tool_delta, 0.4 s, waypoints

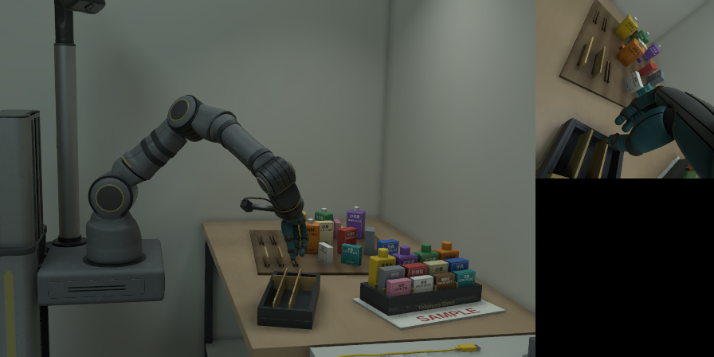R 70 388 1384, 9 100 -1, 41 -3 91, 14, tips 13 26 105, 18 53 105, 3 53 105. Base. Camera 470, 0 16 99, 100 -2 0

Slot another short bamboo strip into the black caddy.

R534570499505493554501t500500500m500500500 B500500500
